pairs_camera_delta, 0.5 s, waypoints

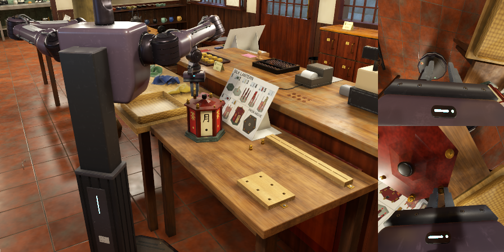R 31 -170 1876, 3 91 42, -99 -3 15, 14. L -518 -232 1842, 4 91 41, 83 -26 49, 36. Base. Camera 826, -4 -91 -41

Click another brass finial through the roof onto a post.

R: position x=+1 y=-3 z=-2 rotation rx=-0.2 ry=-0.3 rz=+0.0 grip=-8 | L: position x=+1 y=-1 z=+1 rotation rx=-0.1 ry=-0.3 rz=+0.5 | base forward=+0 left=+1 turn_left=+0.0
